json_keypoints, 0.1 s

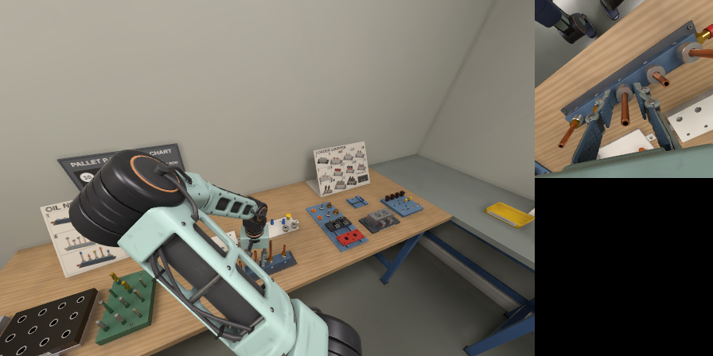R 392 -7 78, 1 0 -100, 33 95 0, 39. Base. Camera 2 102 740, 77 -31 -55, -37 -93 0
{"arm": {"points": [391.6, -7.1, 197.8, 382.7, -34.7, 77.7, 401.8, 20.8, 77.9]}, "base": [0.0, 0.0, 0.000]}

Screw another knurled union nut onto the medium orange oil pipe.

{"arm": {"points": [392.7, -6.7, 197.8, 383.4, -35.6, 77.6, 403.6, 22.8, 77.9]}, "base": [-0.1, -0.1, 0.000]}
